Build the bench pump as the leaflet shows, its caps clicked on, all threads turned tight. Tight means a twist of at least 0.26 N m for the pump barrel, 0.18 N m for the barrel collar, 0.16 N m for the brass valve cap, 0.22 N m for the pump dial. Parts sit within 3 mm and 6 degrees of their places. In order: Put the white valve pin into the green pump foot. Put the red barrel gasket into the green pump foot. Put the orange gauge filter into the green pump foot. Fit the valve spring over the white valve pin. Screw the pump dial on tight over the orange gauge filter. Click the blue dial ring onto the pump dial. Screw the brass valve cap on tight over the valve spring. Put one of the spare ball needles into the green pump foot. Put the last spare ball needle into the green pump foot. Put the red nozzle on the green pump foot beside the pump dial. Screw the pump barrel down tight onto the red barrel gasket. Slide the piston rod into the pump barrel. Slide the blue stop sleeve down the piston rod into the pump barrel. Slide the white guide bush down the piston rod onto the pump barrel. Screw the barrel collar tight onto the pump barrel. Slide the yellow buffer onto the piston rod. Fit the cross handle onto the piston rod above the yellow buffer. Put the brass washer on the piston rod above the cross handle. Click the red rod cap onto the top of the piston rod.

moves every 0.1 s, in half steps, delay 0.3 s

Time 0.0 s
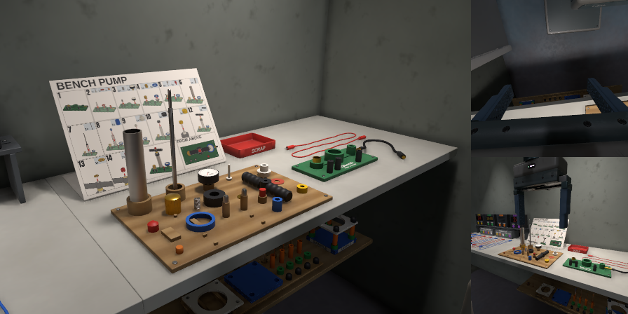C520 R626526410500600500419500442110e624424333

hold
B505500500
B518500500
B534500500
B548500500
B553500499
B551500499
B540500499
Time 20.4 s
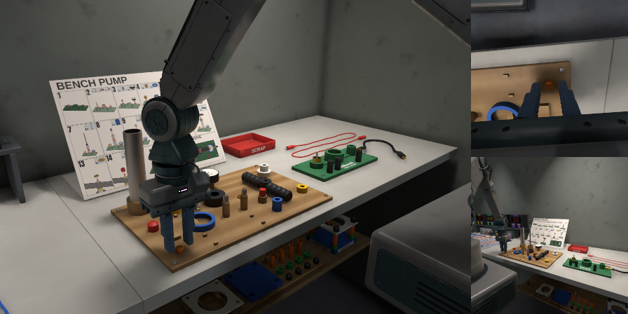C520 R474592384500600500422500437027e525465364

R502500499502500499482
hold
R502500499500500500500
R500500500
hold
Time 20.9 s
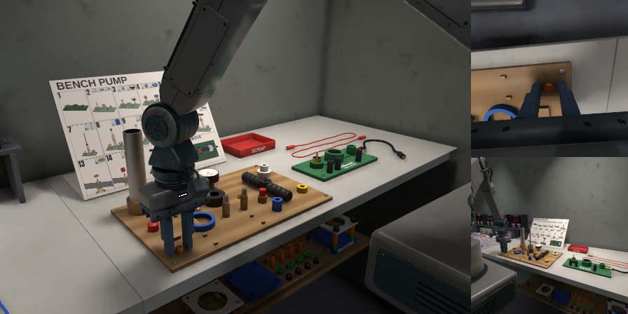C520 R474594385500600500422500437013e525466364

hold
hold
hold
R501472502
R505446506
R521428523
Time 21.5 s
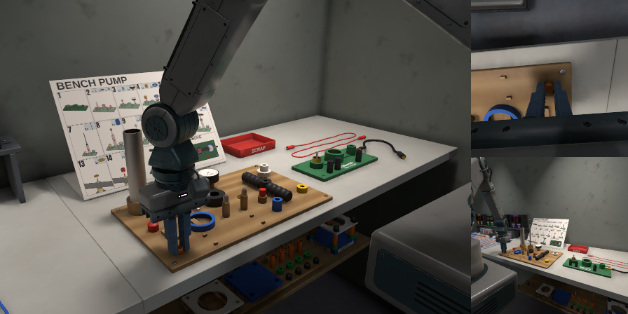C520 R474594384500600500422500437012e525466364

R540434542
R557456563500498500500
R571480576500496500500
R576496582
R577500584499496498500
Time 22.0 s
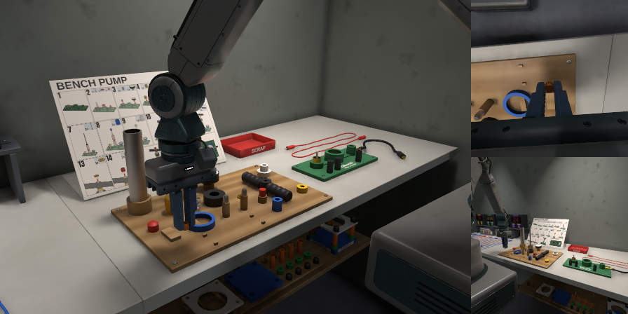C520 R478582389500600500422500437012e532457365

R575502583
R576502582500496500500
R576502582
R576500582500496500500
R575502583
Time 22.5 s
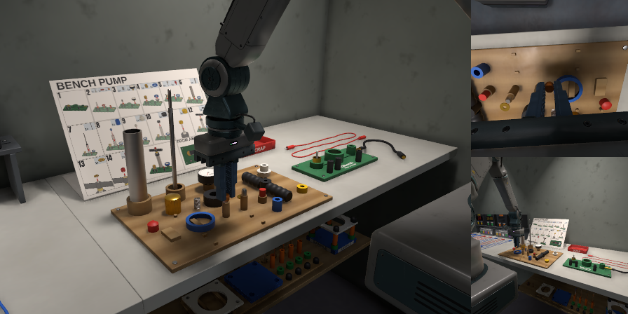C520 R496580410500600500424500434012e541451379

R575502583502498499500
R577502584502498499500
R576500582500496500500
R575500583500496500500
R575502583500496500500
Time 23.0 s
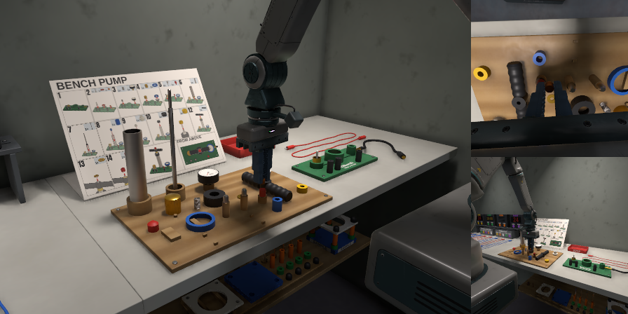C520 R513580429499600500426499433012e550450393

R575502583
R577502584500498500500
R576500582502496499500
R575500583
R575502583500496500500
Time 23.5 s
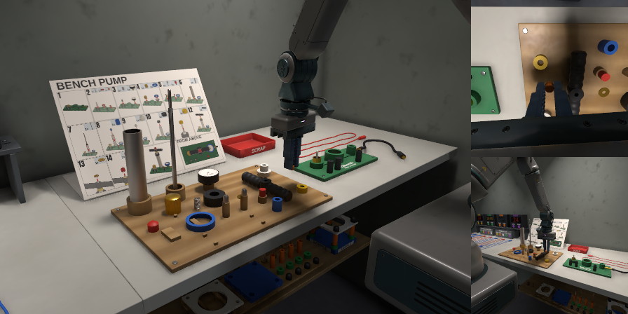C520 R534581453499600500428499430012e561451407

R575502583
R576502582500498500500
R575500583502498499500
R575502583502496499500
R575502585
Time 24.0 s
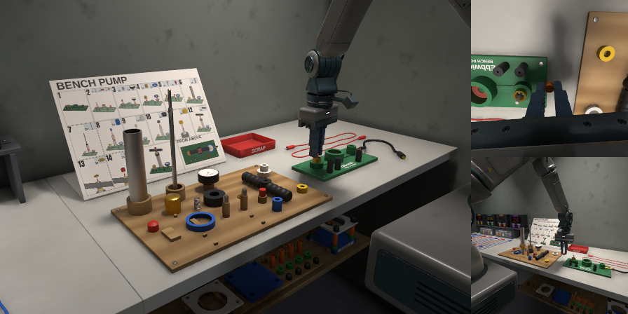C520 R551581473499600500430499428012e572456420

R577502584500496500500
R576500582e537542542
R575502583500496500500
R568504580
R555514562
